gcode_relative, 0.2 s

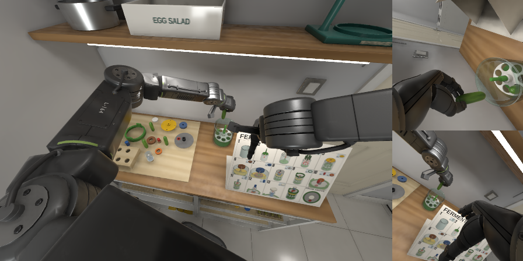R 402 -29 1217, 0 0 -100, 100 0 0, 81, tips 13 -10 103, 18 89 104, 3 90 105, -11 90 102, -24 88 86. L 669 108 1091, 53 25 -81, -38 92 4, 13, tips 13 -26 104, 20 -50 105, 5 -53 105, -8 -34 52, -18 -34 47. Base. Head 24 49. Camera 126 32 1538, 59 27 -76, 41 -91 0

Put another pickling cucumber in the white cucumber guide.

T2 G91 G1 X-1.1 Y-1.1 Z-4.0 A-0.4 B1.0 C-2.5 S0.0
T2 M100 (index) 0.5 -0.9 0.6
